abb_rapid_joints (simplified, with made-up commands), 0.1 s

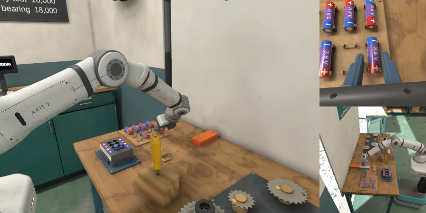R joints -20 65 61 55 58 -112, 691 398 38, -11 70 -71, 99 17 1, 28. Torso joints 494. Camera 319 -433 446, 39 87 -31, 91 -42 -3
MoveAbsJ [-20.3,64.5,61.4,54.7,58.3,-111.8], v10, fine, tool0;
g_MoveTo 27.6;
Set_torso [494.3];

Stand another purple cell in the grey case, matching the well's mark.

MoveAbsJ [-20.3,65.0,61.2,54.8,58.1,-112.1], v50, fine, tool0;
